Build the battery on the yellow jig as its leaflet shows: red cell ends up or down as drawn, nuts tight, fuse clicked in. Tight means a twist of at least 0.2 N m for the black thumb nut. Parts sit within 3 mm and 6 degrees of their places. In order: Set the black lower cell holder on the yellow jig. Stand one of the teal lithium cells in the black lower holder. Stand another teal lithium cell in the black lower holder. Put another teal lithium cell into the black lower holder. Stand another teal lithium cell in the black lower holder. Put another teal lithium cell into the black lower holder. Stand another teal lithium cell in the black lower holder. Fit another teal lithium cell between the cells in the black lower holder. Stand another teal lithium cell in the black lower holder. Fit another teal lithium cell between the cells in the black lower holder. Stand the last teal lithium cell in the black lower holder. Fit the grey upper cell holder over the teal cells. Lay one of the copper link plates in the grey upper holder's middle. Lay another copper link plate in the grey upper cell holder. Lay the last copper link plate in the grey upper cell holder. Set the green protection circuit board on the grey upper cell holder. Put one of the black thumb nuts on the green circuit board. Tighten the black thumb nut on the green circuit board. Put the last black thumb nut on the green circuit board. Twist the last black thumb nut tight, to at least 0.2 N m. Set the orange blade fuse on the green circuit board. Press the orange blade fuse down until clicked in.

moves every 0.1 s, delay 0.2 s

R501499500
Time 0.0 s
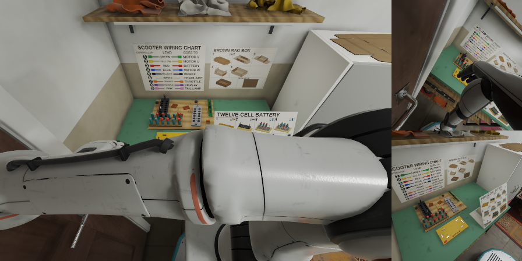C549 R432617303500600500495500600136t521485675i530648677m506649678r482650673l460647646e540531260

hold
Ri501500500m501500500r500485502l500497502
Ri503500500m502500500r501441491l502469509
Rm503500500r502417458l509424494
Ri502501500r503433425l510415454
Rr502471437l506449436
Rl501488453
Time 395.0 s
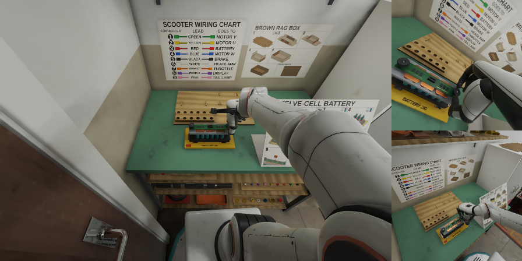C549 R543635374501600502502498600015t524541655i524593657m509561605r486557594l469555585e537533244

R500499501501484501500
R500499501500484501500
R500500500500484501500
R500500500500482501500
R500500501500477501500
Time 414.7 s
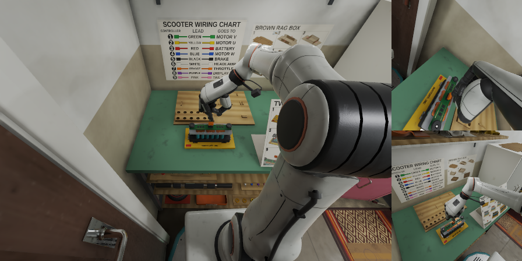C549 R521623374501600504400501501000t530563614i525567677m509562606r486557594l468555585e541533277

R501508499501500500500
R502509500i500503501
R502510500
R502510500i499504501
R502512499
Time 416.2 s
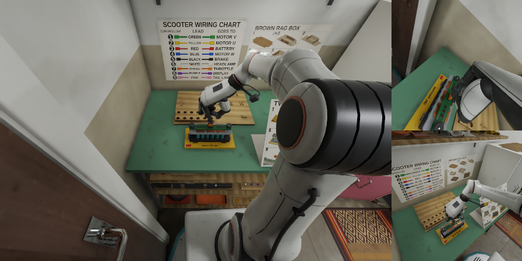C549 R520625375500600505400500501000t530562614i525565676m509562606r486557594l468555585e541533278

R500474487
R500468474i500499500
R500471463i501494498
R500476458
R500479458
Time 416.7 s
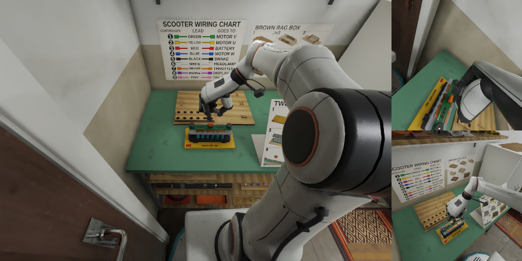C549 R520615367501600506400501501000t530562614i524572678m509562606r486557594l468555585e540531265

R500485466i500499500
R500491477
R500496490
R501498497
R501500500
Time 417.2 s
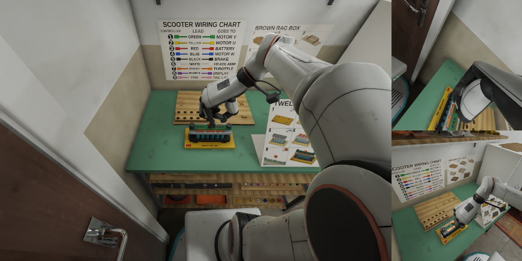C549 R520607350501600506400501501000t530562614i524568677m509562606r486557594l468555585e537532249

hold
hold
hold
Rt500501503i499504501m500500501
Rt499498525i498524506m499501516r500499507l501499501
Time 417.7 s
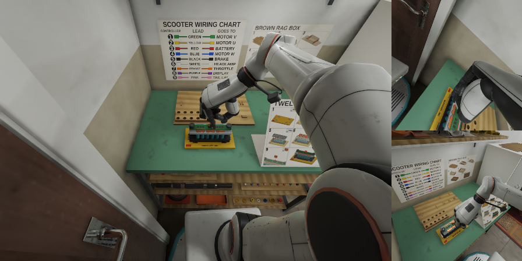C549 R520607349501600505400501501000t530562614i524568677m509562606r486557594l468555585e537532250

Rt495474554i497550506m498514545r499503536l501496520
Rt493441556i504567500m497555564r497531568l499514554
Rt493429532i505547497m498581550r497579566l492561565
Rt497454507i506528495m499567522r498579537l492592535
Rt499479497i504513497m500532503l494570503
Rt500492498m500510499r500520498l500527493
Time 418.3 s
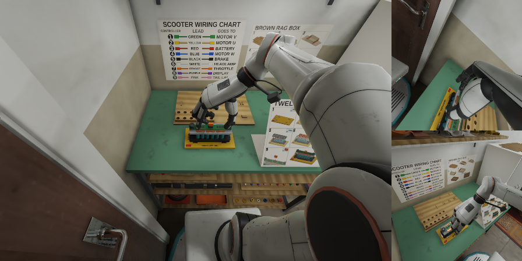C549 R520607349501600505400501501116t522497678i527639680m506630678r482612673l465594654e537532250

Rr500512498l500509496
Rl499505497
Rm500501500l499504498
hold
hold
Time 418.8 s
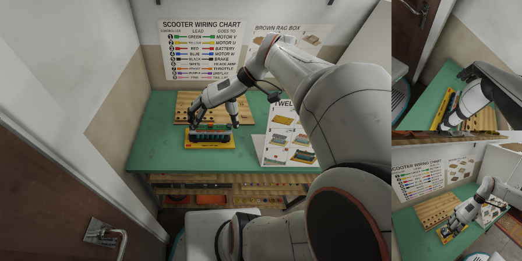C549 R520607349501600505400501501136t522484675i530646678m506649678r482649673l461643648e537532250

hold
hold
hold
hold
hold
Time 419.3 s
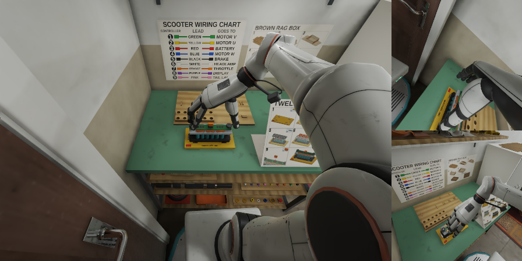C549 R520607349501600505400501501136t522484675i530646678m506649678r482650673l460647646e537532250

hold
hold
hold
hold
hold
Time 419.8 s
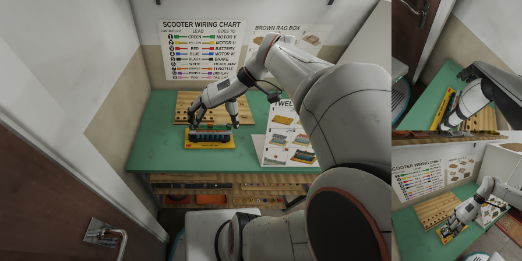C549 R520607349501600505400501501136t522484675i530646678m506649678r482650673l460647646e537532250

done
